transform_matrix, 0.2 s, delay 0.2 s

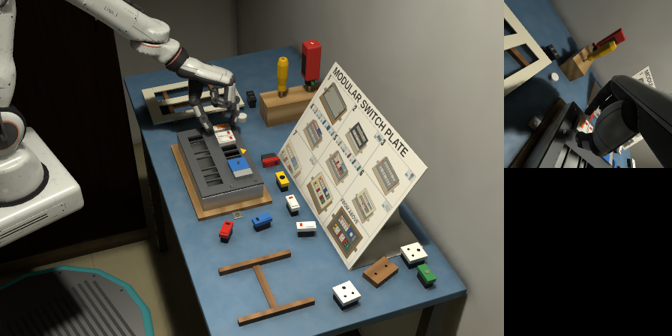R 585 -107 99, -8 -38 -92, 95 -30 4, 26, tips 20 35 176, 21 100 178, 9 63 89, -14 60 80, -31 59 72. Base. Camera -160 -1231 1155, 45 59 -67, 79 -61 -1
matrix: 0.294 0.952 -0.085 0.585 0.876 -0.304 -0.375 -0.107 -0.383 0.036 -0.923 0.099; gripper: 0.026; thumb: 0.020 0.035 0.176; index: 0.021 0.100 0.178; middle: 0.009 0.063 0.089; ring: -0.014 0.060 0.080; little: -0.031 0.059 0.072
base: 0.000 0.000 0.000

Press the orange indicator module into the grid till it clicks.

matrix: 0.317 0.939 -0.132 0.550 0.921 -0.339 -0.195 -0.097 -0.228 -0.060 -0.972 0.110; gripper: 0.040; thumb: 0.021 0.025 0.176; index: 0.022 0.108 0.178; middle: 0.009 0.062 0.103; ring: -0.014 0.057 0.091; little: -0.030 0.056 0.082
